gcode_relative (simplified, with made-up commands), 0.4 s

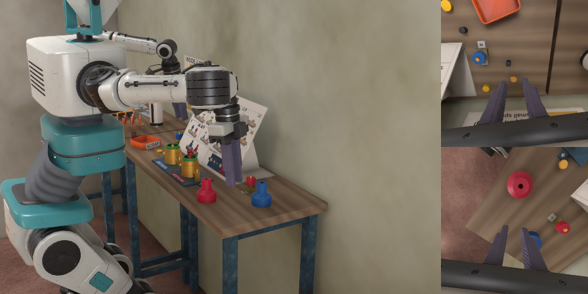R 353 -315 78, 6 -10 -99, 87 48 0, 27. L 505 317 86, 20 2 -98, -9 100 0, 32. Base. Camera -354 -1477 629, 47 82 -32, 87 -50 0

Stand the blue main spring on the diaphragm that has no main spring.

T2 G91 G1 X61.6 Y48.2 Z-21.1 A0.1 B-2.1 C-5.2 S31.9
